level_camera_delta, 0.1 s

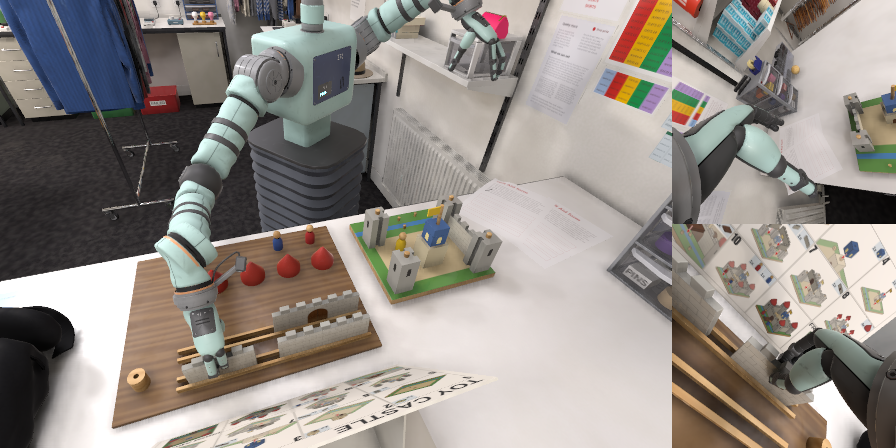R -178 553 279, 0 100 0, 32 0 -95, 5, tips 13 29 104, 18 47 106, 3 48 105. L 321 213 800, 0 100 0, -82 0 58, 81, tips 13 10 103, 18 -89 104, 3 -90 105. Base. Camera 1567, 2 65 76, 100 -4 0

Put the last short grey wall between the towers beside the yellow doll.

R499492500500500500495t501511496i500491497m500498499 L500500500 B500500500
